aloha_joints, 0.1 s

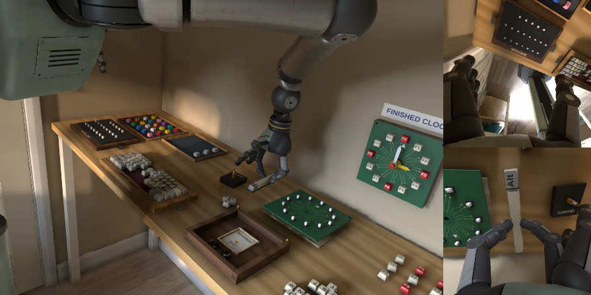R joints 97 57 -124 96 -59 2 52, 510 -370 887, 3 5 -100, 23 97 5, 10, tips 0 -16 144, 23 95 135, 0 12 146, -23 88 140. L joints -37 137 27 117 -55 24 -120, 477 320 1082, 0 0 -100, 0 -100 0, 126, tips 0 76 145, 23 -74 147, 0 -74 147, -23 -74 147. Torso joints 810. Base. Camera -318 -627 1317, 82 41 -39, 49 -86 12
[-0.639, 2.398, 0.473, 2.038, -0.967, 0.410, -2.087, 1.00, 0.000, 0.076, 0.145, 0.023, -0.074, 0.147, 0.000, -0.074, 0.147, -0.023, -0.074, 0.147, 1.687, 0.987, -2.159, 1.683, -1.025, 0.027, 0.911, 0.08, 0.000, -0.016, 0.144, 0.023, 0.095, 0.135, 0.000, 0.012, 0.146, -0.023, 0.088, 0.140, 0.810, 0.000, 0.000, 0.000]

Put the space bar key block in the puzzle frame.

[-0.636, 2.399, 0.474, 2.036, -0.970, 0.415, -2.089, 1.00, 0.000, 0.076, 0.145, 0.023, -0.074, 0.147, 0.000, -0.074, 0.147, -0.023, -0.074, 0.147, 1.765, 0.964, -2.185, 1.839, -1.062, 0.017, 0.869, 0.00, 0.000, -0.007, 0.142, 0.023, 0.088, 0.139, 0.000, 0.000, 0.141, -0.023, 0.089, 0.139, 0.808, 0.000, 0.000, 0.000]
